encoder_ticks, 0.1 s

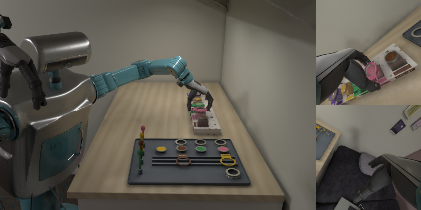R joints 170 60 -79 100 106 -115 45, 445 -314 360, 0 0 -100, 100 0 0, 96, tips 15 -12 123, 21 106 124, 4 106 125. L joints 140 85 -100 114 64 -88 62, 554 482 80, -2 3 -100, -81 -59 -1, 71, tips 15 -3 124, 24 -88 125, 6 -90 125. Torso joints 55. Base. Camera 984 -692 566, -45 82 -36, 88 48 0
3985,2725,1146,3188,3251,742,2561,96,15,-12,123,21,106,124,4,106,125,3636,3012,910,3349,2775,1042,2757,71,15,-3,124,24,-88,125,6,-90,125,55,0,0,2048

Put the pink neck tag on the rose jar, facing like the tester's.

3985,2725,1146,3188,3251,742,2561,96,15,-12,123,21,106,124,4,106,125,3624,3016,905,3356,2766,1055,2766,56,15,-10,125,24,-86,125,7,-86,125,55,0,0,2048
